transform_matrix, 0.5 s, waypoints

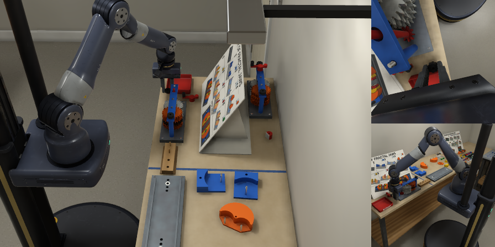R 371 403 851, 0 0 -100, -100 1 0, 24. Base. Camera 527 -1120 2022, -4 75 -67, 100 4 -2
matrix: -0.010 -1.000 -0.005 0.371 -1.000 0.010 0.000 0.403 0.000 0.005 -1.000 0.851; gripper: 0.024
base: 0.000 0.000 0.000

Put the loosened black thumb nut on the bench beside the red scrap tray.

matrix: -0.011 -1.000 -0.005 0.370 -1.000 0.011 0.008 0.403 -0.008 0.005 -1.000 0.814; gripper: 0.015
